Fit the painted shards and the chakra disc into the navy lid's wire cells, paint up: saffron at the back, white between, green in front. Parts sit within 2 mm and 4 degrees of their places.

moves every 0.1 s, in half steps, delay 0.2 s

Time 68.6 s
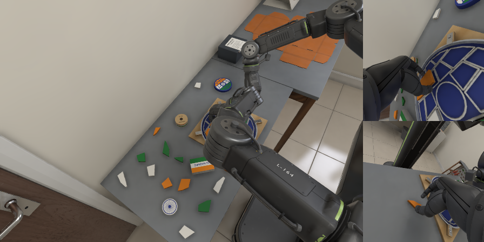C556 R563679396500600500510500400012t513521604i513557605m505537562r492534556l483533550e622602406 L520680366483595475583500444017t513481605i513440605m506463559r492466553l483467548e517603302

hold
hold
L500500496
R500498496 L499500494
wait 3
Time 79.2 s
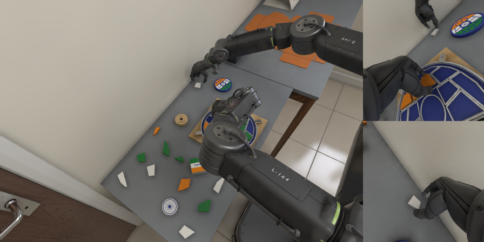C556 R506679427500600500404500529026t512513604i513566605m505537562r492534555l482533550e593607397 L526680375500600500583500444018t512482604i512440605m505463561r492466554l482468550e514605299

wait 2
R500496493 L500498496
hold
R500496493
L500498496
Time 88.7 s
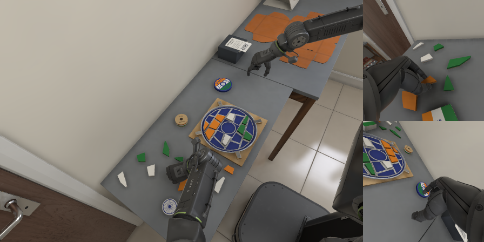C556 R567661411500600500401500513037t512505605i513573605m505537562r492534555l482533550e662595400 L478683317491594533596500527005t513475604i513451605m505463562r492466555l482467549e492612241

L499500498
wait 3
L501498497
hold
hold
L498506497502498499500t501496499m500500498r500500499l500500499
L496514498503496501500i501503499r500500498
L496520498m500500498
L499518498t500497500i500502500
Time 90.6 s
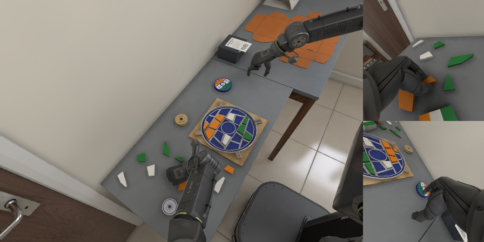C556 R567661411500600500401500513037t512505605i513573605m505537562r492534555l482533550e662596400 L477686317490594533596500529009t513477604i513448606m505463561r492466554l482467548e493614242

Lm500500501r500500501l500500501
L501496497
L501488497
L497474499499500498500t500502500i500498499
L485454506495500499500t500508500i500492499e492466507
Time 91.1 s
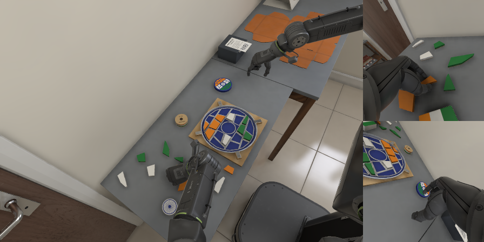C556 R567661411500600500401500513037t512505605i513573605m505537562r492534555l482533550e662596400 L477686317490594533596500529010t513477604i513444606m505463562r492466555l482467550e493614241

L470436516491502496500t500510500i500490500e489438521
L445432528484506496500i499492500e488414542
L421440540478508494500e493412562
L399460550471508494500e501432588
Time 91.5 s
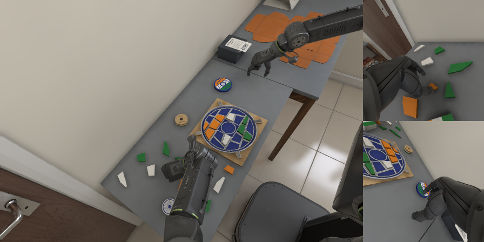C556 R567660411500600500401500513037t512505605i513573605m505537562r492534555l482533550e662595400 L473677319492595529596500528023t513485604i513435605m505463562r492466555l482467550e491605244

L389480556468508493500e510468603
L389500556468510493500e517502608
L398512551471510494500e525524606
L419520541476508495500e529540592
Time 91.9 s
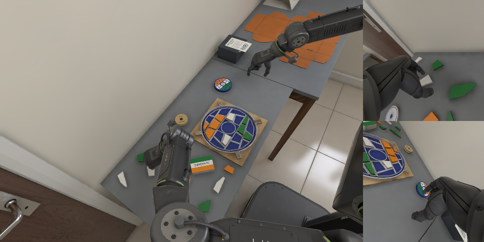C556 R567661412500600500401500513037t512505605i513573605m505537562r492534555l482533550e662595400 L456673327497599512597500523026t513487604i512434605m505463562r492466555l482467550e492597259

L442526527485506497500e526548575
L469524514491502501500
L487522505
hold
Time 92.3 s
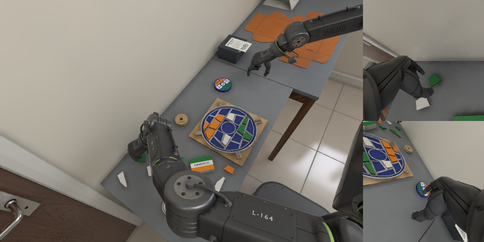C556 R567661412500600500401500513037t512505605i513573605m505537562r492534555l482533550e662595400 L445676333501600501598499519026t513487604i512434605m505463562r492466555l482467550e495602270

hold
hold
hold
hold
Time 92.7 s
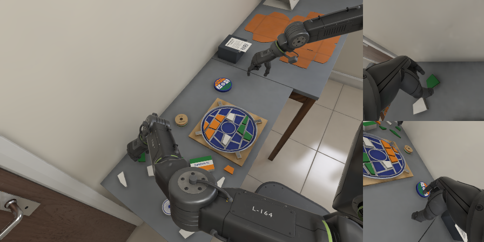C556 R567661411500600500401500513037t512505605i513573605m505537562r492534555l482533550e662595400 L444678333500600500598500519026t513487604i512434605m505463562r492466555l482467550e497605273

hold
hold
L501500495
hold
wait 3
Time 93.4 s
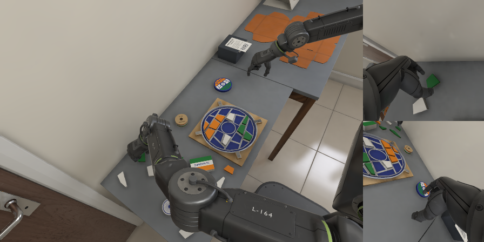C556 R567661411500600500401500513037t512505605i513573605m505537562r492534555l482533550e662595400 L444679333500600500598500519026t513487604i512434605m505463562r492466555l482467550e497605273

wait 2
L494522497500490500500
L490542494499482498500
L490548494499482498500
L495534496t500497500i500503500
L499516498501496502500t500495500i500505500
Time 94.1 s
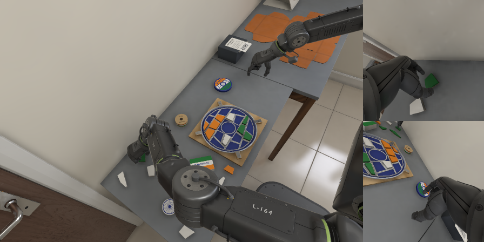C556 R568661411500600500401500513037t512505605i513573605m505537562r492534555l482533550e662595400 L443683333500600500597500525026t513487604i512434605m505463562r492466555l482467550e498608275

hold
L501500497t500496500i500505500
Lt500496500i500504500
Li500504500
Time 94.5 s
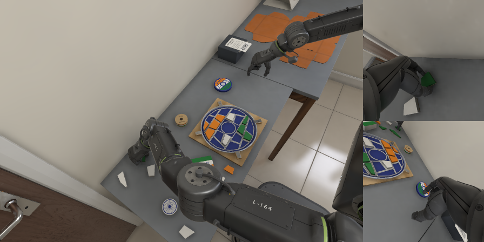C556 R567661411500600500401500513037t512505605i513573605m505537562r492534555l482533550e662595400 L442686333500600500596500528019t513483604i512438605m505463562r492466555l482467550e500612278

Lt500499500i501501500
Li501502500m500500499r500500499
L502496496t500498500i500503500l501500499
L502488496m500500498
L503476498500502500500t500497499r500500499
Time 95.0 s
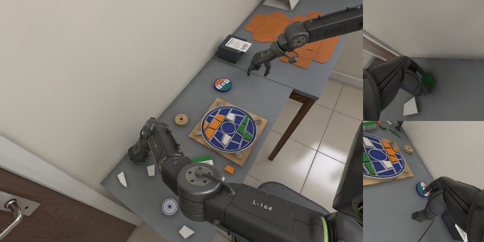C556 R568661411500600500401500513037t512505605i513573605m505537562r492534555l482533550e662595400 L442686333500600500596500528017t513482605i513440605m505463561r492466555l482467550e500612278

L514454501500516500500i500503499l500500499
L529436502500534500500
L553430503500562500500t500497500e461428426
L576438506500586500500e464428412
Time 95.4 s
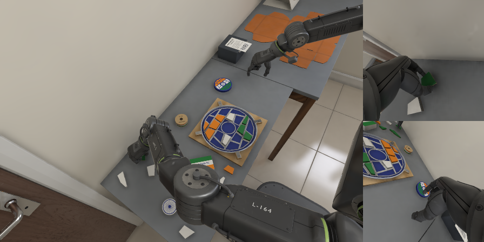C556 R567661412500600500401500513037t512505605i513573605m505537562r492534555l482533550e662595400 L443682333500600500597500524017t513481604i512441605m505463560r492466554l482467548e499609276

L597458510499608498500e472442405
L609476512501622497500e478464411
L615490513501630497500e488472424
L618496514501632497500e493476444
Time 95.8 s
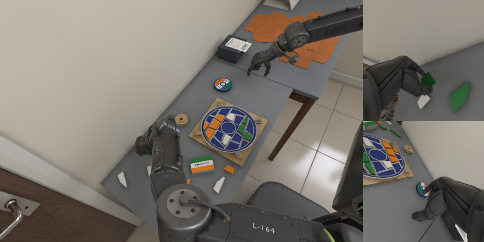C556 R568661411500600500401500513037t512505605i513573605m505537562r492534555l482533550e662596400 L458672335499600500594501467017t513481605i512441605m505463560r492466554l482467548e492596259

L618498514501634497500e497472467
L618498514501632497500e499482482
L611496516501628497500e500490493
L607498516502622499500e500524496
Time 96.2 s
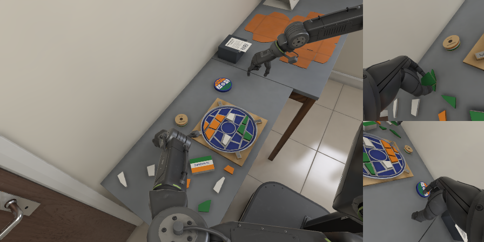C556 R567661411500600500401500513037t512505605i513573605m505537562r492534555l482533550e662596400 L477672338500600499545499411017t513481605i512441605m505463560r492466554l482467548e491592251

L605498517503622498500e499558503
L610498517503626498500e502578515
L614498516502632496500e508578533
R501498497 L619496516502634496500e514568559
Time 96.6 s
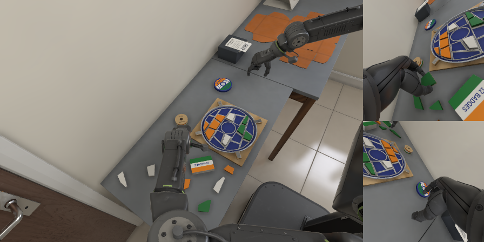C556 R567661411500600500401500513037t512505605i513573605m505537562r492534555l482533550e662596400 L494672341499600498477498403017t513481605i512441605m505463560r492466554l482467548e491598251

L620498518502636496500e521554587
L620498518502636496500e530540606
L618502519501634497500e540524623
L619504516501634497500e551504633
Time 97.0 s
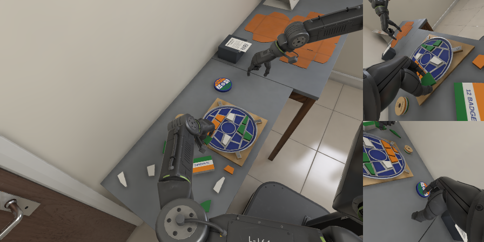C556 R567661411500600500401500513037t512505605i513573605m505537562r492534555l482533550e662595400 L511672344499600500422499438017t513481605i512441605m505463560r492466554l482467548e493605258

L613512515499628498500e563490642
L606520514499618498500e573480636
L586526512499596498500e573484615
L565532508500572500500e564498588
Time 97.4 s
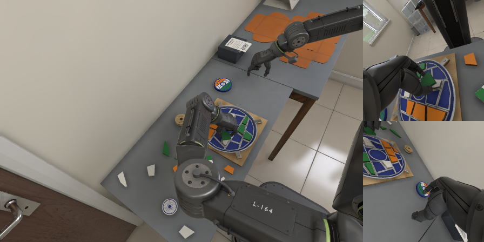C556 R567661411500600500401500513037t512505605i513573605m505537562r492534555l482533550e662595400 L530673347500600500400500509017t513481605i512441605m505463560r492466554l482467548e500607279

L539530503500546500500e545508552
L518524499
L506514499
L501506497
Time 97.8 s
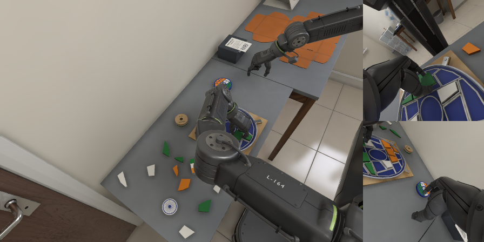C556 R568661411500600500401500513037t512505605i513573605m505537562r492534555l482533550e662596400 L540678348500600500412500547017t513481605i512441605m505463560r492466554l482467548e510606295

hold
hold
hold
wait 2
L500506500
